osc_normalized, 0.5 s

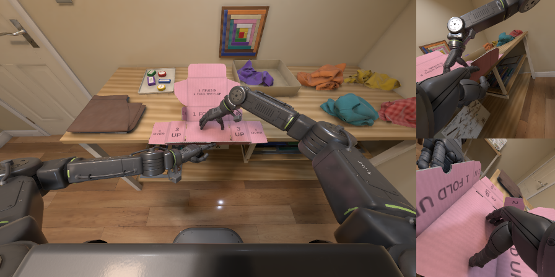R 563 -19 814, 2 2 -100, 7 100 2, 81, tips 11 -8 103, 18 89 104, 3 90 105, -10 90 103, -24 88 86. L 398 20 800, 5 -48 -88, -73 58 -36, 0, tips 27 -66 79, 23 -116 86, 5 -34 54, -8 -32 50, -19 -32 46. Base. Head 0 52. Camera 125 0 1293, 62 0 -79, 0 -100 0

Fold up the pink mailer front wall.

[-0.001, 0.002, 0.001, 0.000, 0.000, 0.000, -1.00, 0.014, 0.003, 0.000, 0.000, 0.000, 0.000, 0.000, 0.000, 0.000, 0.000, 0.000, 0.000, 0.000, 0.000, 0.000, 0.348, 0.085, 0.013, 0.314, 0.317, -0.161, 1.00, 0.000, 0.000, 0.000, -0.020, 0.003, -0.001, 0.000, 0.000, 0.000, 0.000, 0.000, 0.000, 0.000, 0.000, 0.000, 0.000, 0.000, 0.000, 0.000, 0.000]
